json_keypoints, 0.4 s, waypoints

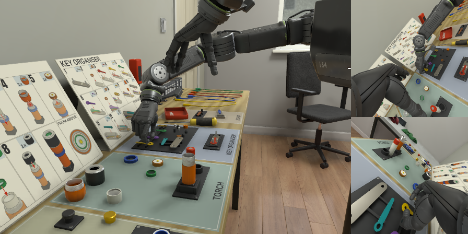R 639 -70 21, 0 0 -100, 41 91 0, 14, tips 14 21 90, 14 58 92, 6 37 62, -9 33 56, -18 33 50. L 541 93 242, 0 0 -100, -72 70 0, 81, tips 13 10 103, 18 -89 104, 3 -90 105, -11 -90 102, -24 -88 86. Base. Camera 661 693 307, -12 -95 -27, -99 13 -1
{"right": {"points": [638.7, -70.5, 140.6, 631.9, -85.6, 20.5, 645.8, -54.4, 20.7], "thumb": [14.1, 20.7, 90.4], "index": [14.1, 58.2, 92.0], "middle": [5.5, 36.6, 61.9], "ring": [-8.6, 33.5, 55.6], "little": [-18.5, 33.0, 49.6]}, "left": {"points": [541.0, 92.9, 362.3, 504.6, 128.0, 242.4, 576.8, 58.0, 242.2], "thumb": [12.6, 10.4, 103.3], "index": [17.7, -89.1, 104.2], "middle": [3.4, -89.5, 105.2], "ring": [-10.5, -90.1, 102.1], "little": [-23.7, -87.9, 85.7]}, "base": [0.0, 0.0, 0.000]}

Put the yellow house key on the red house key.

{"right": {"points": [638.5, -70.3, 129.2, 631.7, -85.5, 9.1, 645.4, -54.3, 9.3], "thumb": [14.1, 20.6, 90.4], "index": [13.8, 57.3, 91.8], "middle": [5.5, 36.6, 62.0], "ring": [-8.7, 33.4, 55.6], "little": [-18.3, 33.0, 49.7]}, "left": {"points": [541.2, 93.1, 362.2, 504.5, 128.1, 242.4, 577.0, 58.4, 242.0]}}
